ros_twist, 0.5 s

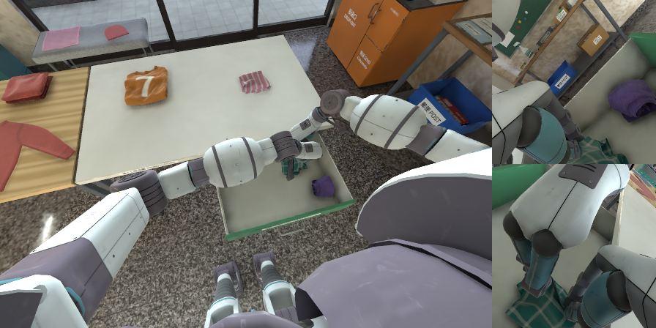R 495 -372 767, 5 -16 -99, 1 99 -16, 0, tips 22 51 153, 30 66 156, 6 59 153. L 417 -361 780, 25 -14 -96, 4 99 -14, 0, tips 19 -48 153, 31 -60 154, 9 -63 156. Base. Head -15 64. Camera 109 -16 1511, 42 -11 -90, -26 -97 0

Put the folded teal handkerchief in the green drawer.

right_twist: {linear: {x: 0.005, y: 0.027, z: -0.029}, angular: {x: -0.15, y: -0.05, z: -0.01}}
right_gripper: {position: 0.000}
right_thumb: {thumb_x: 0.000, thumb_y: 0.000, thumb_z: 0.000}
right_index: {index_x: 0.000, index_y: 0.000, index_z: 0.000}
right_middle: {middle_x: 0.000, middle_y: 0.000, middle_z: 0.000}
left_twist: {linear: {x: 0.008, y: 0.041, z: -0.036}, angular: {x: -0.15, y: -0.06, z: -0.03}}
left_gripper: {position: 0.000}
left_thumb: {thumb_x: 0.000, thumb_y: 0.000, thumb_z: 0.000}
left_index: {index_x: 0.000, index_y: 0.000, index_z: 0.000}
left_middle: {middle_x: 0.000, middle_y: 0.000, middle_z: 0.000}
cmd_vel: {linear: {x: 0.000, y: 0.000}, angular: {z: 0.000}}
head: {pan: 0.00, tilt: 0.00}
